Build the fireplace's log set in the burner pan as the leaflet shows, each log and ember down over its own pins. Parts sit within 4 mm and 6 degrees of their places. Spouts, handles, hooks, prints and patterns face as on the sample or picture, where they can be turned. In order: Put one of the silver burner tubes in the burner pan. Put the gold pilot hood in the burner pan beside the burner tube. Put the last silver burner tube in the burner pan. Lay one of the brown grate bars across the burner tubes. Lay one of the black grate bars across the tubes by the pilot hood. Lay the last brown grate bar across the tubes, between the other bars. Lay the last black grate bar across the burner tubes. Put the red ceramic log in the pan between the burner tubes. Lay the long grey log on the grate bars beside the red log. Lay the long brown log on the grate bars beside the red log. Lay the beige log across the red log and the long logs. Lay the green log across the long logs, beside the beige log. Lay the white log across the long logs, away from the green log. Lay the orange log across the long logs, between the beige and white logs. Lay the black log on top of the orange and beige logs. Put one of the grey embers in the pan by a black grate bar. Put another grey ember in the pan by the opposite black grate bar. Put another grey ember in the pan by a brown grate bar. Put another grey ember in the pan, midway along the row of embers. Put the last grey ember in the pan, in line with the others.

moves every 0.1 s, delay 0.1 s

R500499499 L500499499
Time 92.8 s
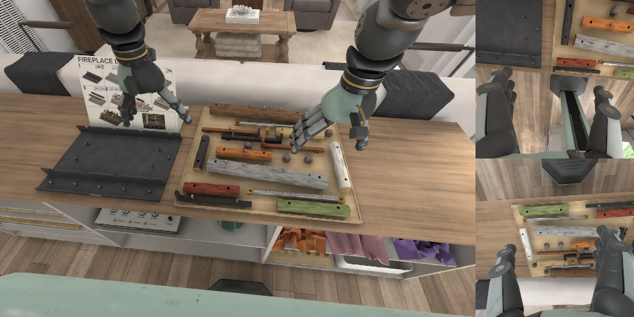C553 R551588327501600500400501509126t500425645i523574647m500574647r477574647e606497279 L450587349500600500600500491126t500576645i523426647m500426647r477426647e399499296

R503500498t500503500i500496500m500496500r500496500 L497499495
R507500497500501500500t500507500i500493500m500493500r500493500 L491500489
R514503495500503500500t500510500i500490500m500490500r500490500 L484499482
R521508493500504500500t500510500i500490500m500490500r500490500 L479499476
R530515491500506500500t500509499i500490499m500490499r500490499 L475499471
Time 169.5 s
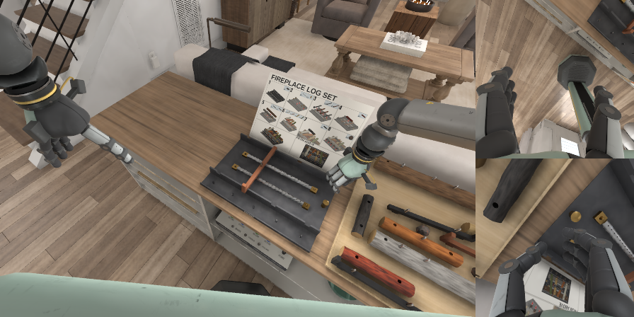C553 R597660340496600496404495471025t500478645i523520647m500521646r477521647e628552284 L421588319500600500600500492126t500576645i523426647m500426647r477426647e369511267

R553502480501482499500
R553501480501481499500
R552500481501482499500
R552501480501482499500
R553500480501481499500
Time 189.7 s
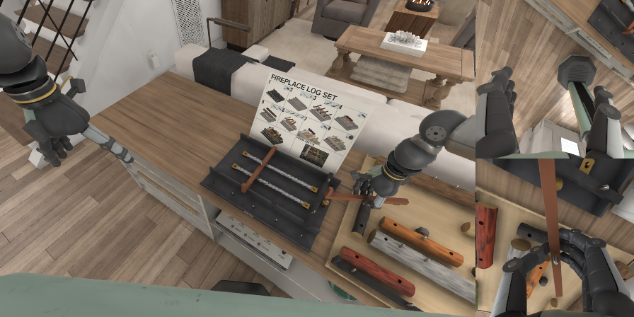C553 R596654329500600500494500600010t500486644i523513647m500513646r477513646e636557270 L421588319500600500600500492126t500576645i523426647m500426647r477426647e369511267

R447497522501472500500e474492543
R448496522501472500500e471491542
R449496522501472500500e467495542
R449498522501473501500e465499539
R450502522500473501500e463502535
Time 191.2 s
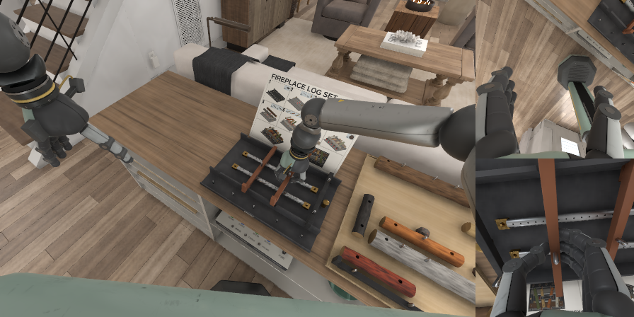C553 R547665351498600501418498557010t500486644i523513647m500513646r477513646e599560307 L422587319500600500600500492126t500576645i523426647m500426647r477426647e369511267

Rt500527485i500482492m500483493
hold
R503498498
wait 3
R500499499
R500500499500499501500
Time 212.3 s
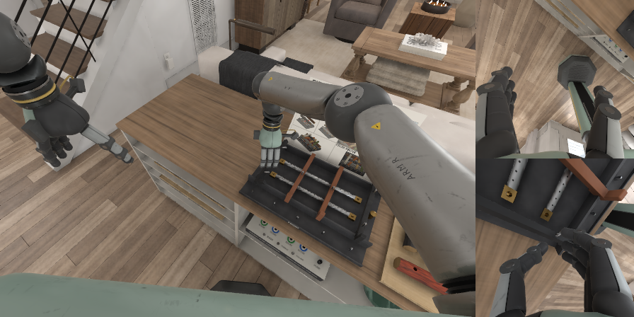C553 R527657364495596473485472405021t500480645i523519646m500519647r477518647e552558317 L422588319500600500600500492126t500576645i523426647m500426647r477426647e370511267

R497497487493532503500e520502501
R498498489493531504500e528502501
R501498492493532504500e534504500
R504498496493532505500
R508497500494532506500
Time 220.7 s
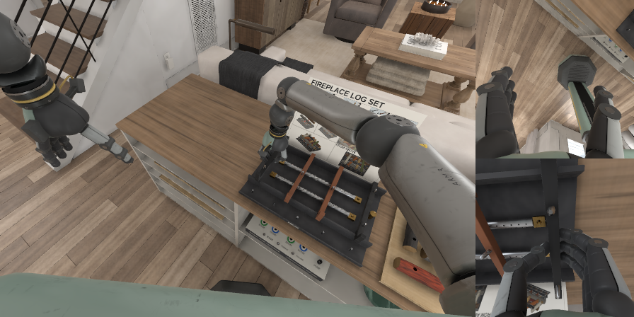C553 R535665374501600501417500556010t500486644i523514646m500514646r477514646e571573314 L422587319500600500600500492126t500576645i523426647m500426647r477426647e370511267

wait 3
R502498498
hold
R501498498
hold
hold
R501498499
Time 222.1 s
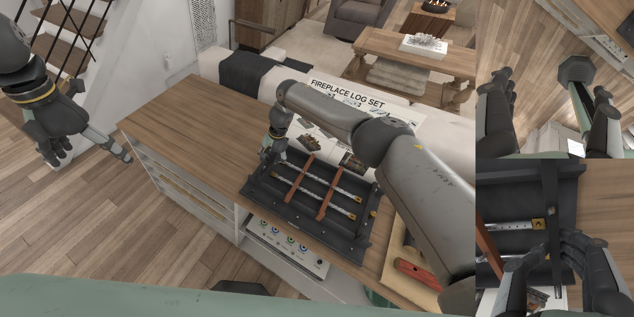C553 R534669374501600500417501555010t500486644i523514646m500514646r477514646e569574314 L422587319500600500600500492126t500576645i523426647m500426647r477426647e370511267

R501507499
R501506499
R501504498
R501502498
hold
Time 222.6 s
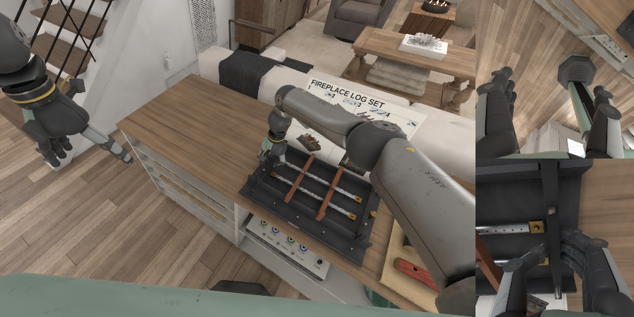C553 R534672374501600500416501555010t500486644i523514646m500514646r477514646e567576313 L422587319500600500600500492126t500576645i523426647m500426647r477426647e370511267

hold
hold
R501497498
R501496499
hold
R501497500
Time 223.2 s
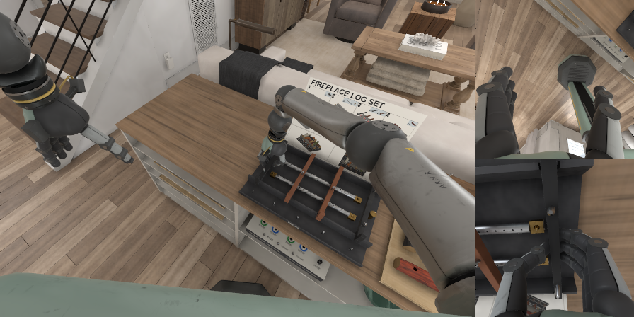C553 R534672374501600500416501555010t500486644i523514646m500514646r477514646e566576313 L422587319500600500600500492126t500576645i523426647m500426647r477426647e370511267

R501498499
R502499499
hold
hold
R501499499
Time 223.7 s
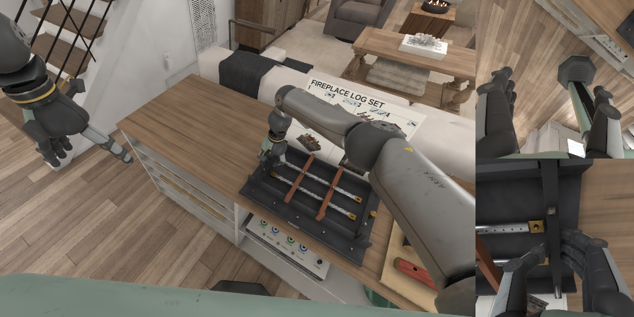C553 R535672374501600500416501555010t500486644i523514646m500514646r477514646e566576314 L422587319500600500600500492126t500576645i523426647m500426647r477426647e370511267

hold
R501500499t500520490i500487495m500486494r500487495
Rt500507497i500495498m500495498r500495498
Rt500499500i500501500m500501500r500501500
hold
Ri500501500m500501500r500501500
Rt500500499i500501500m500501500r500501500
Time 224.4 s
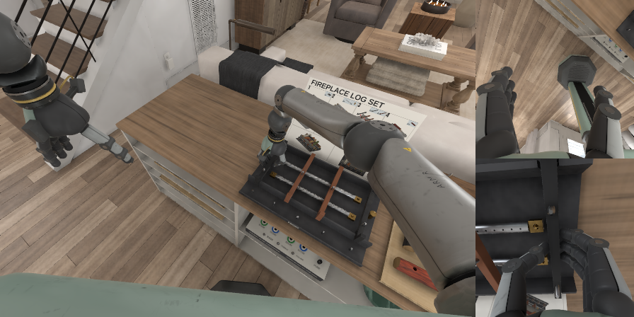C553 R535672375502600500416501555015t500484644i523516647m500516647r477516647e566576314 L422588319500600500600500492126t500576645i523426647m500426647r477426647e370511267

Rt500498500i500503500m500503500r500503500
Rt500493500i500507500m500507500r500507500
R501499498t500487501i500509500m500509500r500510500
Rt500486501i500511500m500511500r500511500
Rt500489500i500509500m500509500r500510500
hold
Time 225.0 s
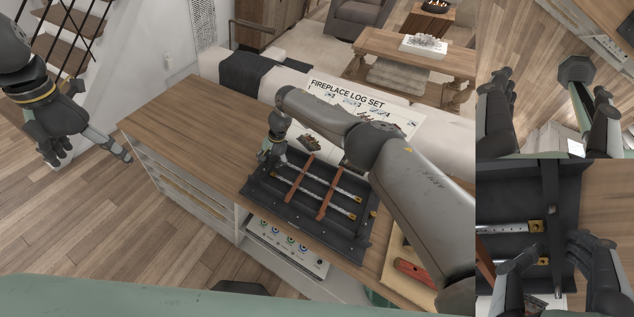C553 R535672375502600500416501555041t500470645i523529647m500529647r477529647e566576314 L422587319500600500600500492126t500576645i523426647m500426647r477426647e370511267

hold
Rm500502500
Rt500499500
R501495498
R501491498
R503484497500499501500
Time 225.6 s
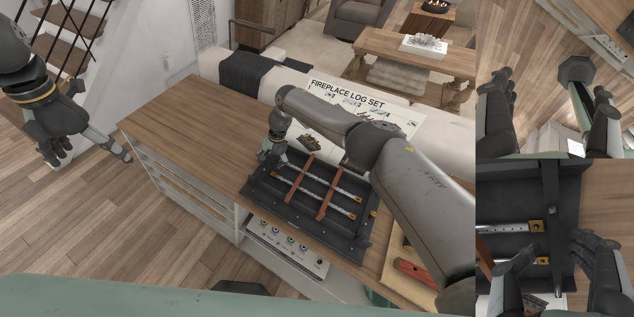C553 R535670374501600500416501555046t500468645i523531647m500531647r477531647e567575314 L422587319500600500600500492126t500576645i523426647m500426647r477426647e370511267

R505479495500497501500
R511474492500493500500e523482500
R518473486500489500500e532475500
R527476479500483500500e542471496
R534481474500478500500e547469490
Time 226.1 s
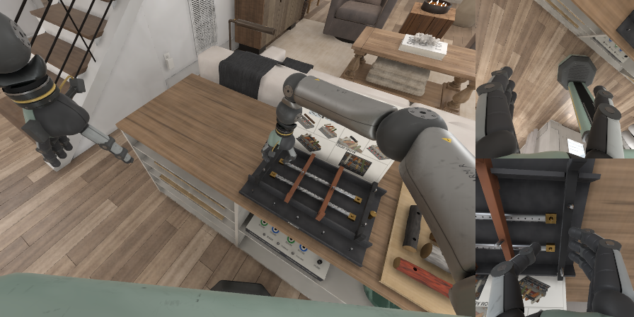C553 R542658369501600501408501540046t500468645i523531647m500531647r477531647e584565313 L422588319500600500600500492126t500576645i523426647m500426647r477426647e370511267

R540487469499474500500e546467486
R543492466499472500500e545471482
R545495465499470501500e546480477
R546497465499470501500
R545499466500471500500
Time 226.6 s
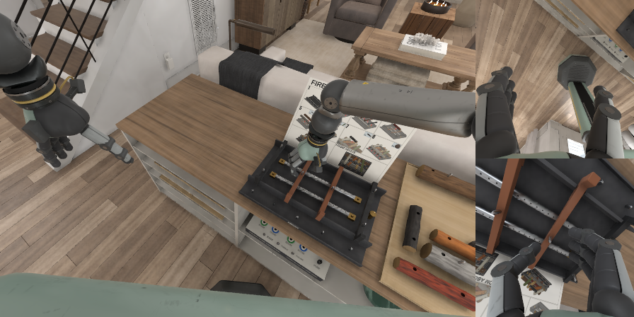C553 R565654352500600500401500487046t500468645i523531647m500531647r477531647e610552301 L422588319500600500600500492126t500576645i523426647m500426647r477426647e369511267

R545500466500470500500
R546500466499470500500
R545500466499470500500
R544501464500473500500
R543501463500477499500
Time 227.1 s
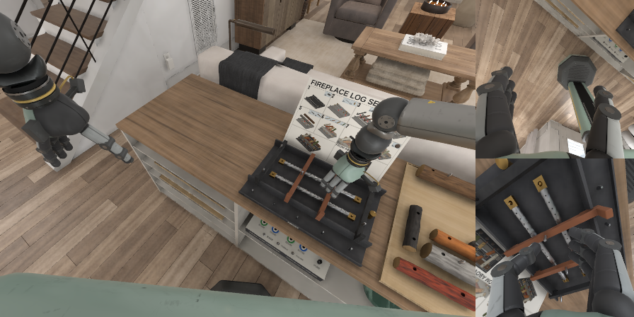C553 R589655333500600500421500438046t500468645i523531647m500531647r477531647e630549281 L421587319500600500600500492126t500576645i523426647m500426647r477426647e369511267

R541500461500482499500
R538500460500487500500
R537501458500491500500
R536501457499494499500
R536501455499496499500
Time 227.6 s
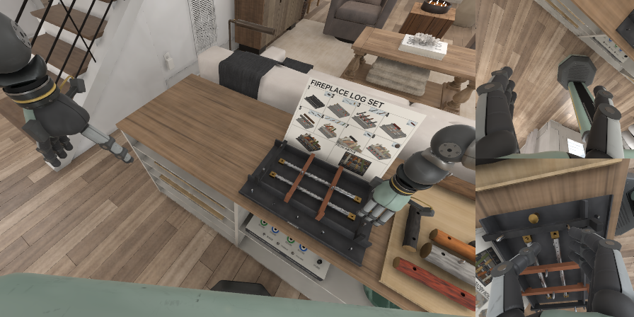C553 R612655309500600499439500421046t500468645i523531647m500531647r477531647e643551254 L421587319500600500600500492126t500576645i523426647m500426647r477426647e369511267

R535501456500497500500
R535503455500497500500
R534504455500497500500
R534505456500497500500
R534506457500497499500
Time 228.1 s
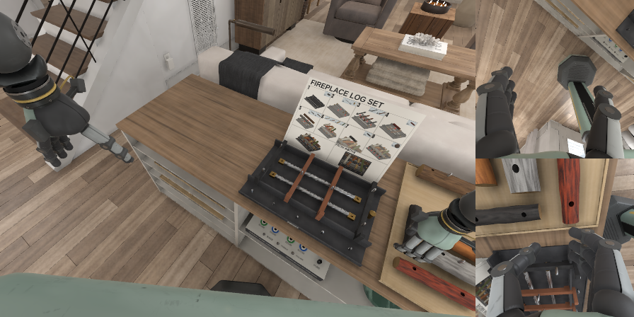C553 R631658286500600500443500418046t500468645i523531647m500531647r477531647e645555223 L421587319500600500600500492126t500576645i523426647m500426647r477426647e369511268

R533507458500497499500
R529507462500497500500
R524507470500498500500
R517506478500498499500
R510504486
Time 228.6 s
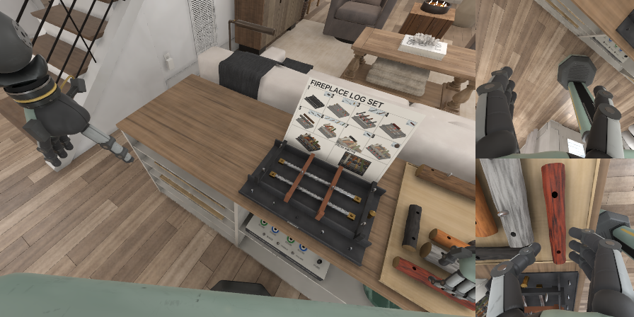C553 R644661270500600500447500415046t500468645i523531647m500531647r477531647e642557205 L421587320500600500600500492126t500576645i523426647m500426647r477426647e369511268

R505503492
hold
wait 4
R499499500
hold
R499499500
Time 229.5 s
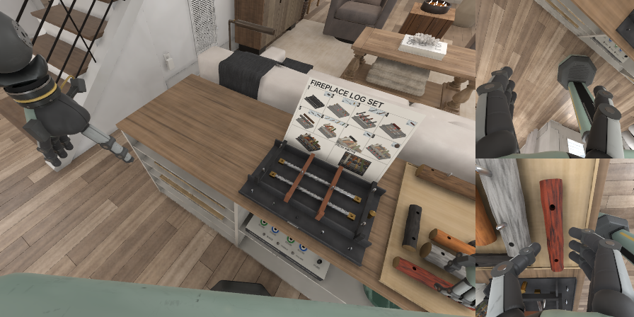C553 R645662268500600500447500415046t500468645i523531647m500531647r477531647e641556203 L421587320500600500600500492126t500576645i523426647m500426647r477426647e369510268

hold
hold
R499504500
R498510500
R498517500
R499522500
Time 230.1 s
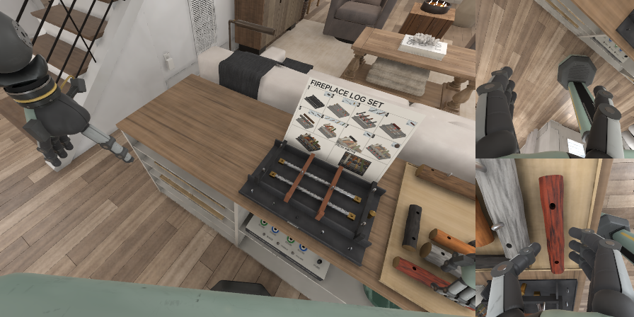C553 R644667269500600500447500415046t500468645i523531647m500531647r477531647e642556206 L421587320500600500600500492126t500576645i523426647m500426647r477426647e369510268

R499521500
R500518499500501500500
R500511499
R499506499500500500500
hold
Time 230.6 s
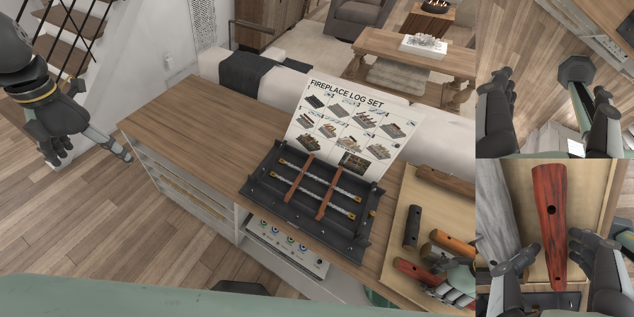C553 R644676269500600499447499415046t500468645i523531647m500531647r477531647e644556212 L421587320500600500600500492126t500576645i523426647m500426647r477426647e369511268

R499500499
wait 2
Rt500503500i500496500m500496500r500496500
Rt500506500i500493500m500493500r500493500
Rt500510500i500490500m500490500r500490500
Rt500511500i500489500m500489500r500489500
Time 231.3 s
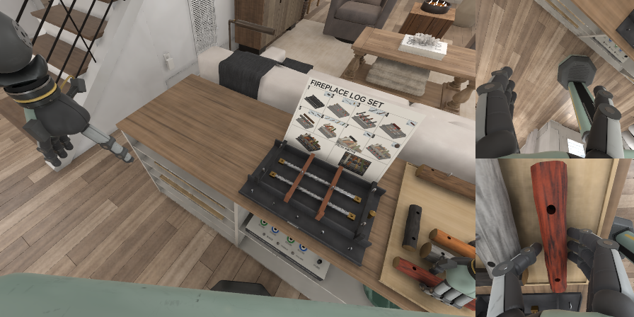C553 R644676269500600499447499415036t500472645i523526647m500526647r477526647e644556212 L421587320500600500600500492126t500576645i523426647m500426647r477426647e369511268

Rt500504499i500498499m500498499r500498499
Rt500516494i500493497m500493497r500493497
Rt500528488i500487495m500487495r500487495
Rt500530486i500485495m500484495r500484495
Rt500531486i500483494m500482494r500482494
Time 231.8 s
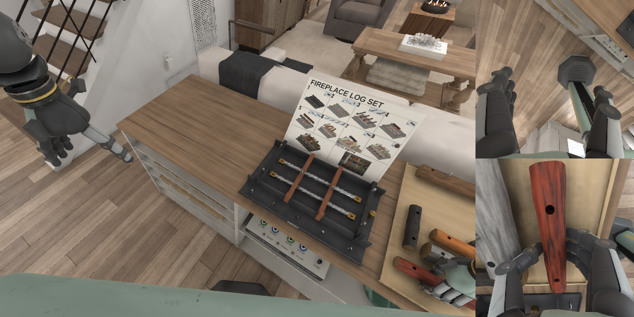C553 R644676269500600499447499415032t500474644i523524646m500524647r477524647e644556212 L421587320500600500600500492126t500576645i523426647m500426647r477426647e369510268

Rt500530487
Ri500482494
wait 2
R499494499
R499488499
R500479499
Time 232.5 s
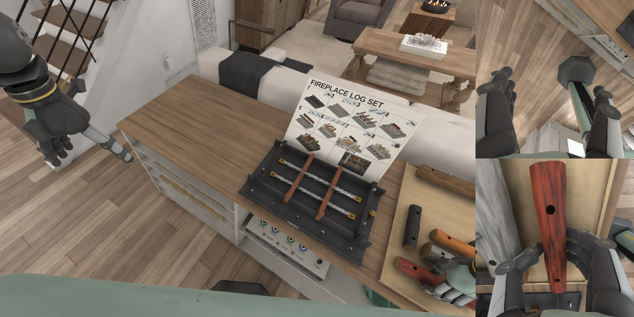C553 R644674269500600499447499415032t500474644i523524646m500524647r477524647e643556210 L421587320500600500600500492126t500576645i523426647m500426647r477426647e369510268

R499471501
R496465505
R492463511
R486467522
R481475532
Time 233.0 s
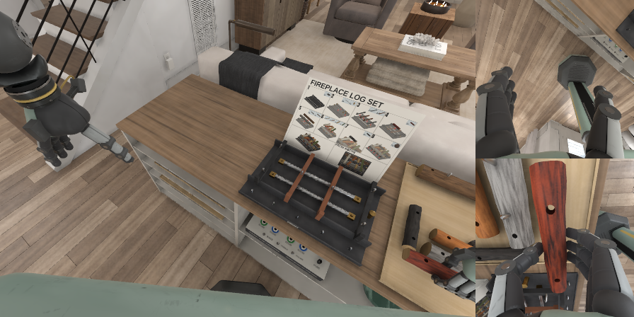C553 R640656276500600500447500415032t500474644i523524646m500524647r477524647e643555208 L421587320500600500600500492126t500576645i523426647m500426647r477426647e369510268

R477484541
R473490546
R472493546
R471495547
R471497546
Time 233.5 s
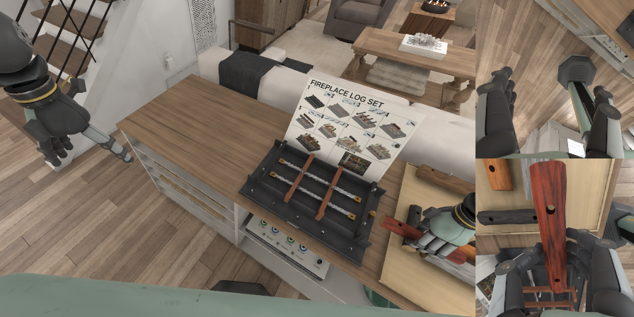C553 R626652301500600499447499415032t500474644i523524646m500524647r477524647e646554233 L421587319500600500600500492126t500576645i523426647m500426647r477426647e369510268

R470498547e494496557
R467498544500500501500e491493556
R464498542e487496555
R461498539500501500500e483499552
R459499535e481500550
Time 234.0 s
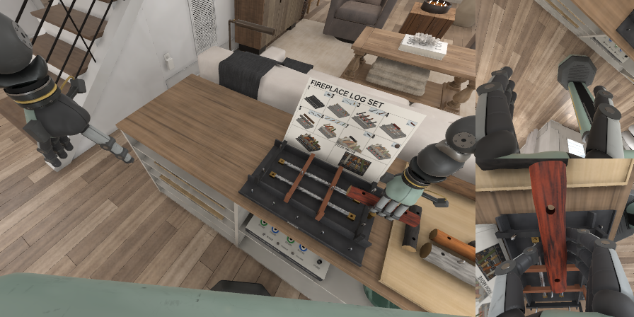C553 R609652322500600498446498416032t500474644i523524646m500524647r477524647e640552263 L421588319500600500600500492126t500576645i523426647m500426647r477426647e369511267

R457499535
R457499534500501500500
R455498535
R457499533e467496543
R461502530500501500500e466494540
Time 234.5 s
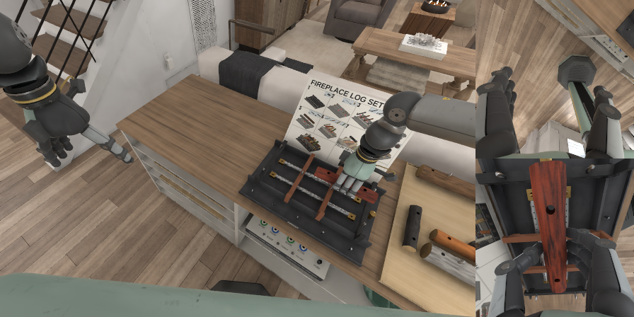C553 R584652343500600498445498417032t500474644i523524646m500524647r477524647e625552287 L421588319500600500600500492126t500576645i523426647m500426647r477426647e369511267

R469505525e470499533
R478509517e477505522
R486510510e484507514
R494509504e491505507
R499506501
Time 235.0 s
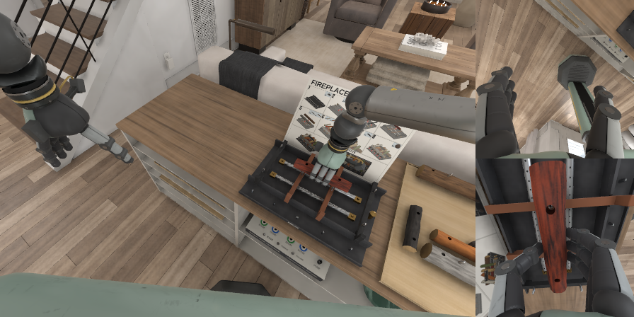C553 R575657350500600498444498417032t500474644i523524646m500524647r477524647e614553298 L422588319500600500600500492126t500576645i523426647m500426647r477426647e369511267

hold
hold
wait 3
R501499498
hold
R501499499
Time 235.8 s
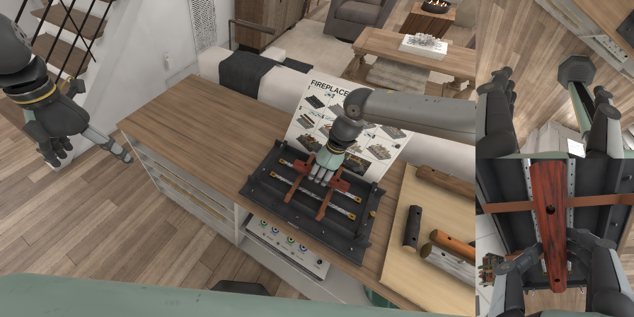C553 R575658350500600498444498417032t500474644i523524646m500524647r477524647e614554298 L422588319500600500600500492126t500576645i523426647m500426647r477426647e369511267

hold
hold
R500500499
R500501499501500500500
R501504499
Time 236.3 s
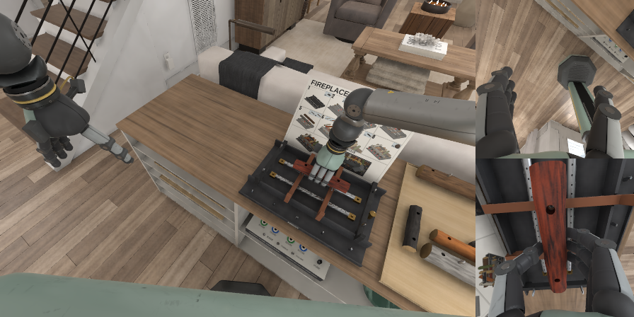C553 R575659351500600498444498417032t500474644i523524646m500524647r477524647e614554298 L421588319500600500600500492126t500576645i523426647m500426647r477426647e369511267

R501506499502500501500
R500507499
R500507499
R500508499
R500509499
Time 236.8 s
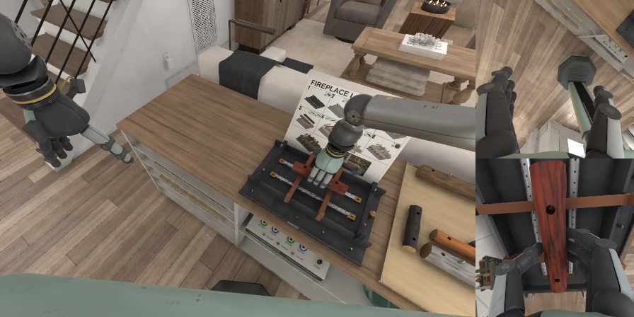C553 R575664351499600500444500417032t500474644i523524646m500524647r477524647e614557297 L421588319500600500600500492126t500576645i523426647m500426647r477426647e369511267

R500507499
R500504499
hold
hold
hold
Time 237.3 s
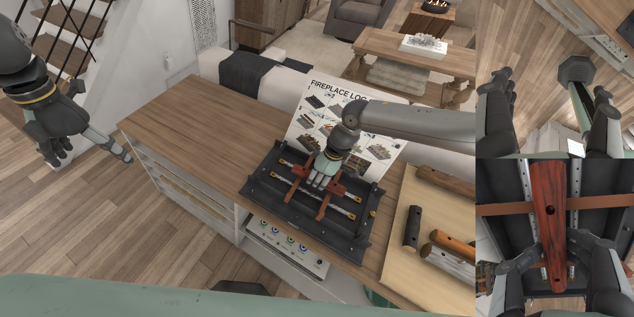C553 R575666351499600500444500417032t500474644i523524646m500524646r477524647e614558298 L422588319500600500600500492126t500576645i523426647m500426647r477426647e369511267

Rt500523491i500487496m500486496r500486496
Rt500508498i500495499m500495499r500495499
Rt500499500i500501500m500501500r500501500
hold
R501501499i500501500m500501500r500501500
Rt500500499i500501500m500501500r500501500
Rt500498500i500503500m500503500r500503500
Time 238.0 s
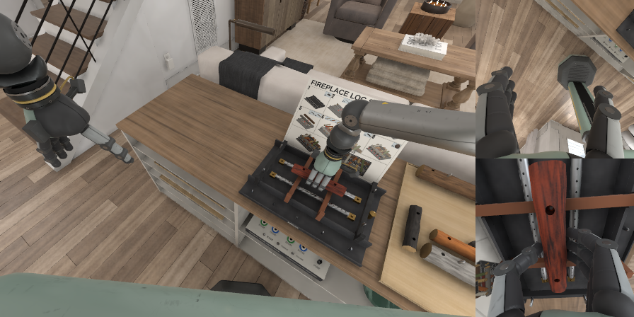C553 R575666351499600500444500417037t500472644i523526646m500526647r477526647e614558298 L422588319500600500600500492126t500576645i523426647m500426647r477426647e369511267

Rt500493500i500508500m500508500r500508500
Rt500488501i500510500m500510500r500510500
Rt500488501i500510500m500510500r500510500
Rt500493501
hold
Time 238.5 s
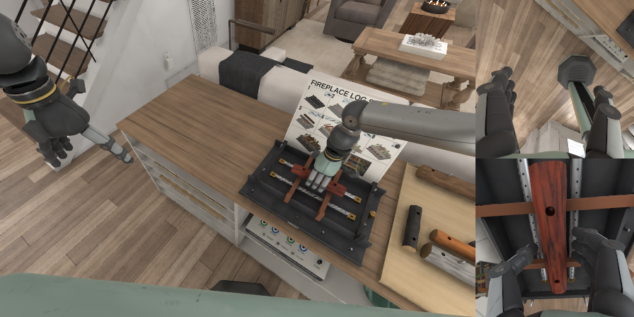C553 R575666351499600500444500417060t500460645i523538647m500538647r477538647e614558298 L422588319500600500600500492126t500576645i523426647m500426647r477426647e369511267

Rt500499500
hold
R500498499
R500495499
R500491499
R501485498
R502479497
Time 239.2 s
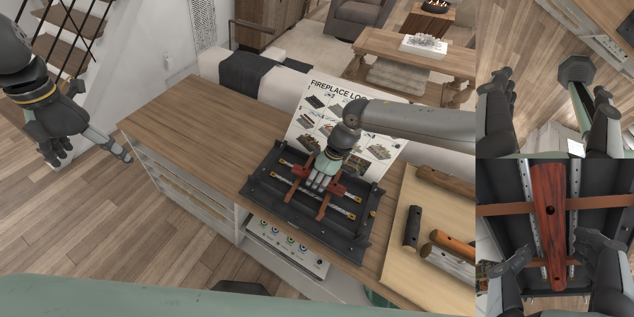C553 R575663350499600500444500417061t500460645i523539647m500539647r477539647e615556297 L422588319500600500600500492126t500576645i523426647m500426647r477426647e369511267

R507475493
R514475489
R522479483
R530485477
R537492471
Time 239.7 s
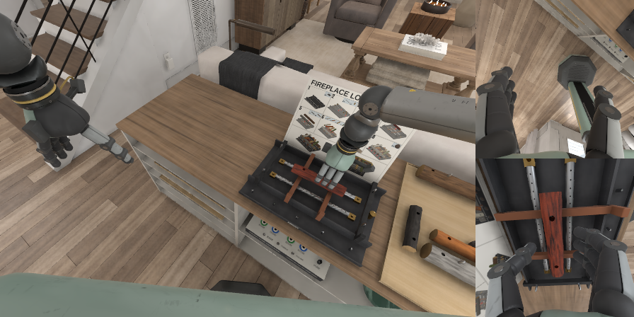C553 R583652345499600500444500417061t500460645i523539647m500539647r477539647e625551288 L422588319500600500600500492126t500576645i523426647m500426647r477426647e369511267

R542498467
R545501464e526497461 Le501500502
R545501464499501500500
R544501465
R544502466
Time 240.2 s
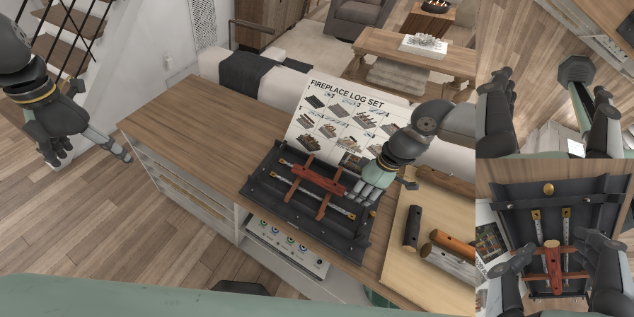C553 R608651326499600500444499417061t500460645i523539647m500539647r477539647e639550266 L421588319500600500600500492126t500576645i523426647m500426647r477426647e369511267

R545502465500500499500
R545502464
R544502465
R545502465
R544501465
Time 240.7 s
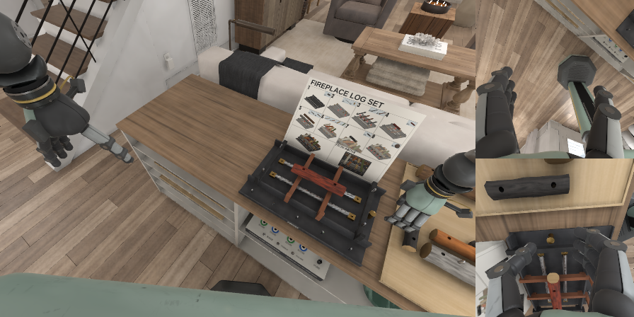C553 R630653309499600500444499417061t500460645i523539647m500539647r477539647e645553241 L421587319500600500600500492126t500576645i523426647m500426647r477426647e369511268

R545501465
R544501466
R543501465
R544501464
R543501465e497505476
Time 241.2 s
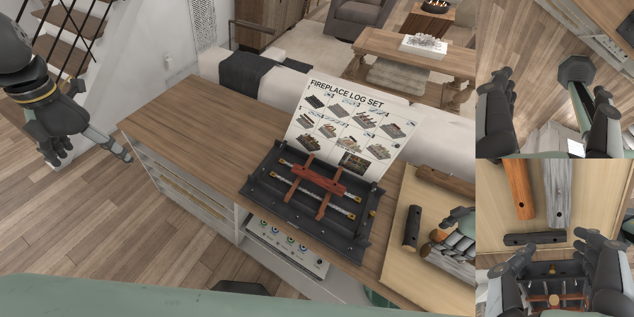C553 R654654290499600499444499417061t500460645i523539647m500539647r477539647e645555222 L421588319500600500600500492126t500576645i523426647m500426647r477426647e369511268

R544502465500501499500e497506479
R543503466e497503483
R543505466e498501489
R543506466e499501494
R540508468
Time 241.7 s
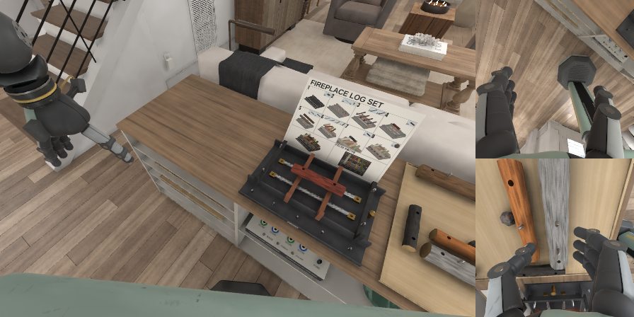C553 R678656272499600500443499418061t500460645i523539647m500539647r477539647e644556214 L421587320500600500600500492126t500576645i523426647m500426647r477426647e369511268

R534509472
R527509477
R521507483
R512505490
R505504495
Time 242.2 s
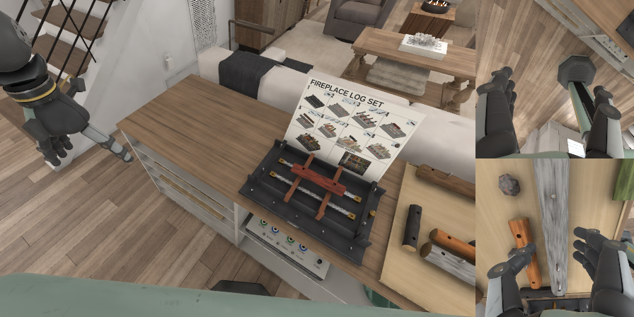C553 R694660260499600499443499418061t500460645i523539647m500539647r477539647e644556216 L421587320500600500600500492126t500576645i523426647m500426647r477426647e369511268

R501501498
hold
hold
hold
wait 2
R498499500
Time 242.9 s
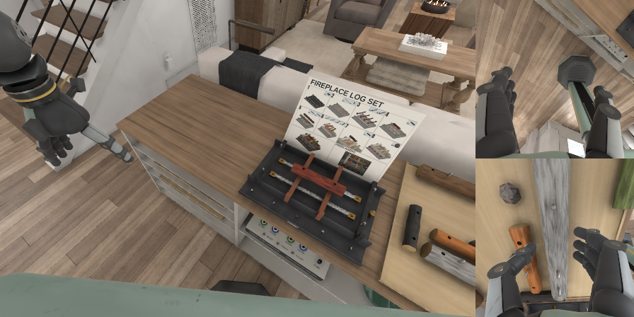C553 R695661259500600499443499418061t500460645i523539647m500539647r477539647e644556217 L421587320500600500600500492126t500576645i523426647m500426647r477426647e369511268

hold
hold
hold
R499502499
R499507499500501500500
R498514499
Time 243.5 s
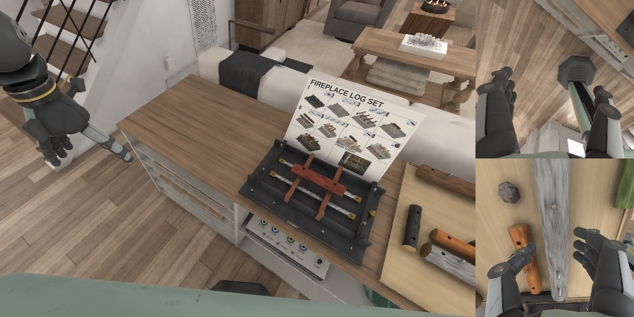C553 R695664259499600499442499418061t500460645i523539647m500539647r477539647e645556217 L421587320500600500600500492126t500576645i523426647m500426647r477426647e369511268

R498519499
R499519499
R499516499500500500500
R499510499
R499505499e502497507
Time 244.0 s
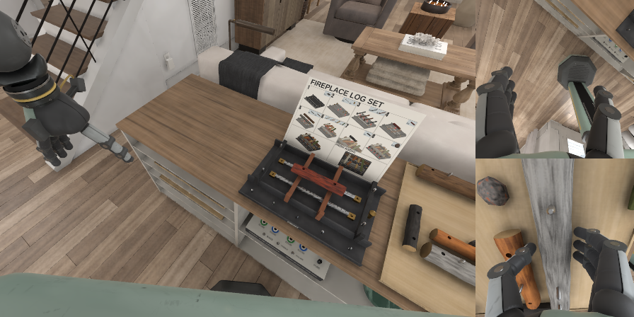C553 R694673259499600499442499418061t500460645i523539647m500539647r477539647e645556223 L421587320500600500600500492126t500576645i523426647m500426647r477426647e369511268

hold
hold
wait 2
Rt500502500i500498500m500498500r500498500
Rt500505500i500495500m500495500r500495500
Rt500509500i500491500m500491500r500491500
